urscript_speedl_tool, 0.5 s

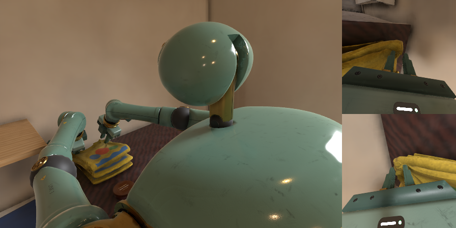R -345 415 840, -48 80 36, 63 60 -49, 22. L -444 413 749, -35 79 49, -47 -61 64, 22. Base. Camera 487, -2 35 94, 100 6 0

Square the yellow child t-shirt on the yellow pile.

speedl(in_tool([0.002, -0.002, 0.003, 0.01, 0.00, 0.00]), a=5) # right
rq_move(203) # right
speedl(in_tool([0.002, 0.004, 0.003, 0.00, 0.00, 0.00]), a=5) # left
rq_move(205) # left
set_base([0.000, 0.000, 0.000])
